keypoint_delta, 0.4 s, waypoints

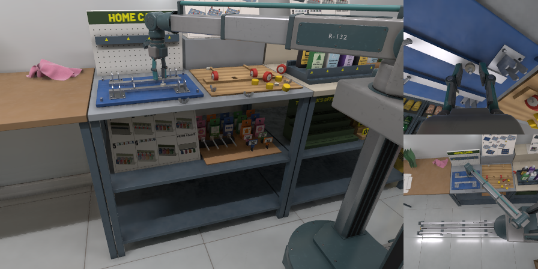R -185 355 1179, 0 100 0, 69 0 72, 36. Base. Camera 1202, 1 49 87, 100 -1 0

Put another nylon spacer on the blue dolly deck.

R583449501494500500508500500 B500500500
